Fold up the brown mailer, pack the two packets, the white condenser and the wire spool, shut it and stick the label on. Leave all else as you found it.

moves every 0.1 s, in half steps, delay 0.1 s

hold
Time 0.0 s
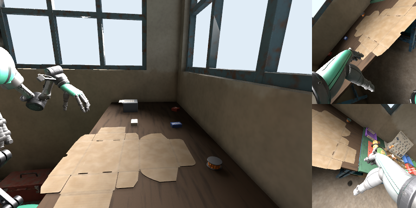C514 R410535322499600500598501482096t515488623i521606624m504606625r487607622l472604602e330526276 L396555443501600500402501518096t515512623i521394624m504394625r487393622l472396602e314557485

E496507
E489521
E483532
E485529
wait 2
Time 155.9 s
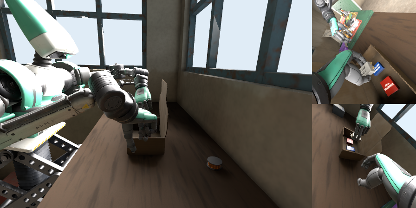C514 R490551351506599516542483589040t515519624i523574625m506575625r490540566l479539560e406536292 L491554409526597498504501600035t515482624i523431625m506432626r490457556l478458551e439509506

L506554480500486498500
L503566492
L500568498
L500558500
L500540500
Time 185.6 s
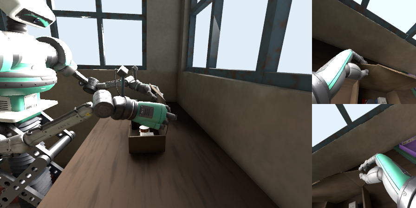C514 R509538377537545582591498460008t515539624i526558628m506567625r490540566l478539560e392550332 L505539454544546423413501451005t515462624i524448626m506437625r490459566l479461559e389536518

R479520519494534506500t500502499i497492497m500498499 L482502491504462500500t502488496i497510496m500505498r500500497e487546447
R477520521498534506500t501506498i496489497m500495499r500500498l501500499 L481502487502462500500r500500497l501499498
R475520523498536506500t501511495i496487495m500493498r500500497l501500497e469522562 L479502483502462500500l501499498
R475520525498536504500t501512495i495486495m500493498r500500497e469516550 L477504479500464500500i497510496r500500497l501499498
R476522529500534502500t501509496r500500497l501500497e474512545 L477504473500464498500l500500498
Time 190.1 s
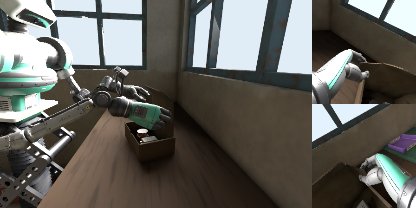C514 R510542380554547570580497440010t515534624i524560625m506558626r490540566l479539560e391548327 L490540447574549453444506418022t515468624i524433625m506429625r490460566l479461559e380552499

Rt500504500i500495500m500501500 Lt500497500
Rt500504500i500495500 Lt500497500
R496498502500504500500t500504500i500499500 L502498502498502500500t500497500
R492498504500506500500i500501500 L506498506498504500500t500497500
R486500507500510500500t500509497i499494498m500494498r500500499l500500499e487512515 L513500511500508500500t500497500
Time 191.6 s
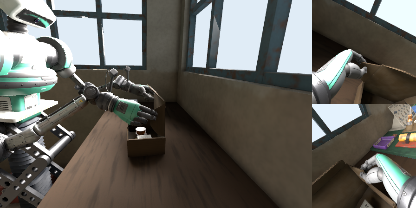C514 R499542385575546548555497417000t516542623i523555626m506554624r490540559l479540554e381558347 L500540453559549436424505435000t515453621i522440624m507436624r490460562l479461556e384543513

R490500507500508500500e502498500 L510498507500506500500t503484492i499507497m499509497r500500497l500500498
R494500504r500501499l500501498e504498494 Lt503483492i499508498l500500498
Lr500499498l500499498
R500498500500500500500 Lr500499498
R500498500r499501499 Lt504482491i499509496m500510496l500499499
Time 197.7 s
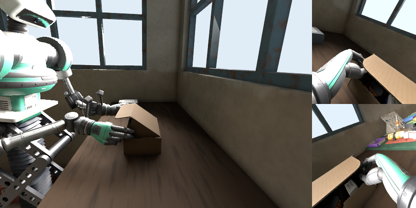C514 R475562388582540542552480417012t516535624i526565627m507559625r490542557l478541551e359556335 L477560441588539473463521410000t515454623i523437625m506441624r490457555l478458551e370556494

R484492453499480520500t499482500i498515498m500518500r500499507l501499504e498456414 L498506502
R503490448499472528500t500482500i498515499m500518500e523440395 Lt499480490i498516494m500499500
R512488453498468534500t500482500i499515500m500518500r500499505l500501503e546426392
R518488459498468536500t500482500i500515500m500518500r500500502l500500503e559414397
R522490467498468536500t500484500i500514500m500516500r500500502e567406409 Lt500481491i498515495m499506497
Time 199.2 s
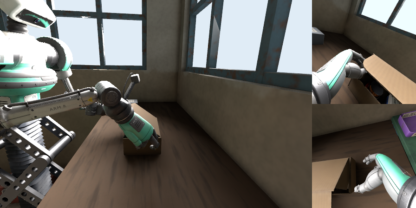C514 R491557371480571567587545478088t515495624i523598625m507598625r490541566l479539560e399523305 L477560441588539472463521410000t515455623i523438625m506442622r490457555l478458551e370556495

R573494530498470532500
R560496539497474526500 Li498516494m500502499
R542500546497480520500
R521504549497490512500
R506506548
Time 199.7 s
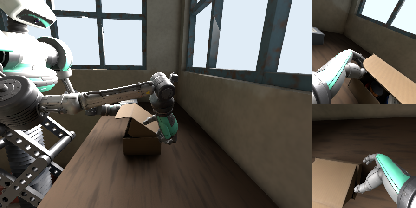C514 R504556380449563558576565497088t515495624i523598625m507598625r490541566l479539560e427517330 L477560441588539472462521410000t515455623i523438625m506442622r490457555l478458551e370556495

R498508546
R496506546
R494508542
R492510534
R489512519 Lt499479489m500501500
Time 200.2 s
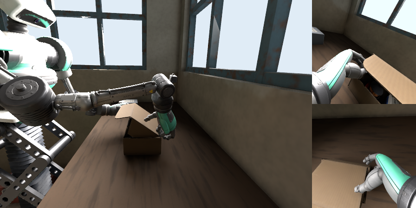C514 R504558392448564557576565496088t515495624i523598625m507598625r490541566l479539560e429518337 L477560441588539472462521410000t515455623i523438625m506442622r490457555l478458551e370556495

R488512507
R492508500
hold
hold
R500502500500498498500 Lt499484493i498512496m500501500
Lt500494498i499504499m500501500
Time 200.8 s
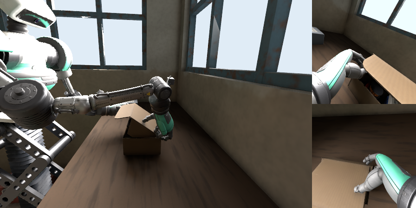C514 R502560394448563558576565496089t516495624i523598625m507598625r490541566l479539560e428520336 L477560441588539472462521410000t515455623i523438625m506442623r490457555l478458551e370556495

Lt500501500i500499500m500499500
Lt500501500m500498500
Rt498502501 Lt500502500i500498500m500497500
Lt499502500i500498500m500497500
Lt499503499i500496500m500497500
Rt497503500 Lm500499500
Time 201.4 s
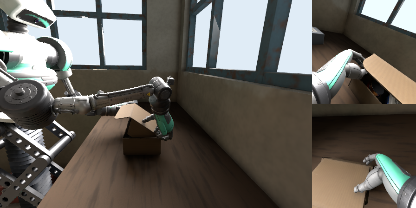C514 R502560394448564557576565497089t516494625i523598625m507598625r490541566l479539560e428520336 L477561441587540472462521410007t515458623i523434625m506439623r490457555l478458551e369556495

Lt500508500i500498500m500500501r500501502l500501501
R498500500 Lt500510501i500501500m500500501r500502506l501503503
Lm500499502r500501505l501502506
Lt500506501i501503500m500498501r500501507l501501504
L494500500i501503500m500498501l500500502
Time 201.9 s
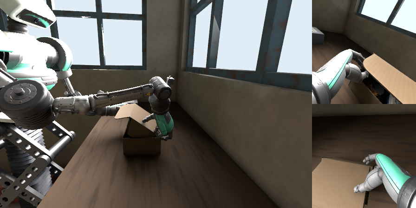C514 R502560394448564557576565497088t516495624i523598625m507598625r490541566l479539560e428520336 L477561441587540472462521410018t515468624i523433625m506437624r490459561l478460555e369556495

Rt497503500 L478498501r500501504l500500502
L462498502r500500502
Rt496504500 L444492501500502502500e469492522
Rt496504501 L430488494500502504500r500500501l500500502e465492522
L421480472500504508500e464498504
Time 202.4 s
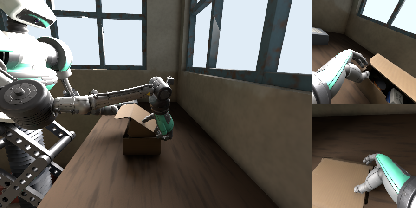C514 R502560394448564557576565497088t516495624i523598625m507598625r490541566l479539560e428520336 L467560441587541471461520410020t515470624i524436625m506436625r490460565l478460557e365555498

L417474446499506512500e467508480
L420466428499508514500l501500501e474514461
L428464420499508516500e483518445
L442460415501510520500l501501501e494520426
L461460412501510522500e505520412
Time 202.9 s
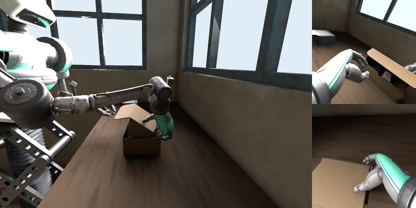C514 R502560394448564557576565497087t515496625i523598625m507598625r490541566l479539560e428520336 L447553426579551466454515413020t515470624i524436625m506436625r490460566l479460559e357557492

Rt497502500 L487456409499512522500e527516399
L513456407499512522500e565508397
L539456412499512522500e587498398
L560460419501510520500e605482413
L576468428499510518500e619468436
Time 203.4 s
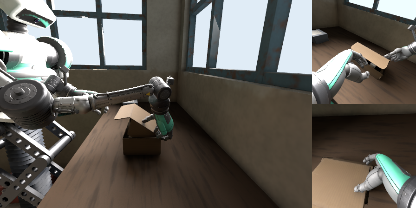C514 R502560394448564557576565497088t515495625i523598625m507598625r490541566l479539560e428520336 L448543402564565459443504418020t515470624i524436625m506436625r490460566l479461560e368560467

Rt497502500 L579476440499508514500e618460460
L552488467e575472482
L520494491
hold
hold
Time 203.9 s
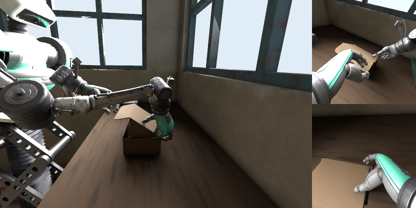C514 R502560393448564557576565497088t514495624i523598625m507598625r490541566l479539560e428520336 L460539392557570457440500420020t515470624i524436625m506436625r490460566l479461560e390553457

hold
Rt498501500
L502502500
Rt498501500
hold
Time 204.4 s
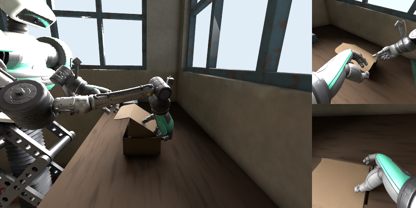C514 R502560393448564557576565497087t514496624i523598625m507598625r490541566l479539560e428520336 L460539392557570457440500420020t515470624i524436625m506436625r490460566l479461560e390554457

hold
R498500498500502500500t499500500 L502510504e503500510
R496500494500504500500 L504518506e507500518
R494500494 L504518508e511498523
L504516506e513496521
R496498500 L504520504e515496523
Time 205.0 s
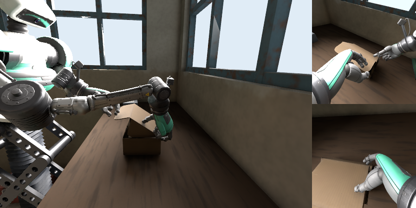C514 R501560393449564558576565495087t515496625i523598625m507598625r490541566l479539560e427521335 L461542393557570457440500420020t515470624i524436625m506436625r490460566l479461560e391554460

L504526502e509498518
L506530500498500498500e503500520
Rt499499499m499499500 L508528500496500494500m500499501e501502524
L510526503492500492500e499502526
Rt500499500 L514524503491500489500
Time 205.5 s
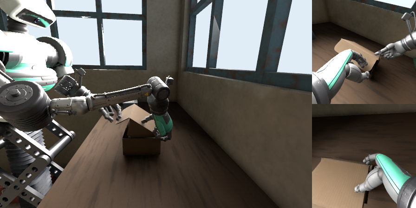C514 R501560393449564558576565496088t514496624i523598625m507599625r490541566l479539560e427521335 L463548393558568456440500420019t515470624i524436625m506436625r490460566l479461560e393553466

Rt501500500 L516522503491500489500
L518522503493500490500
R498500500 L520520503493500490500
R498502500 L522516503491500487500
R500502500502500500500m500498501 L522514503491500487500m501497501
